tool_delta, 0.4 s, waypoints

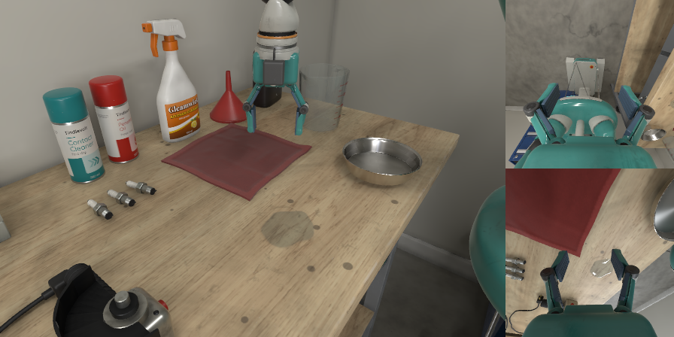R 37 255 553, 0 100 0, 99 -1 -17, 72. L 285 167 -39, 0 100 0, -78 0 63, 96. Camera 370, -1 53 85, 100 1 0

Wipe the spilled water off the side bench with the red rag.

R591410547501501468500 L500500500500500500500
